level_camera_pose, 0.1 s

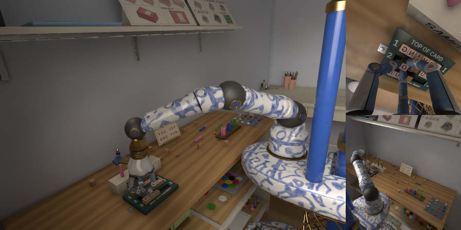R -156 502 646, -5 100 3, 67 1 74, 15, tips 0 -13 145, 15 8 146, -14 8 146. Base. Camera 546, -3 32 95, 100 9 0
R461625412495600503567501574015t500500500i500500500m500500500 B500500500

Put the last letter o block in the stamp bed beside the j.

R461625412495600503567501574000t500502499i493499497m507498497
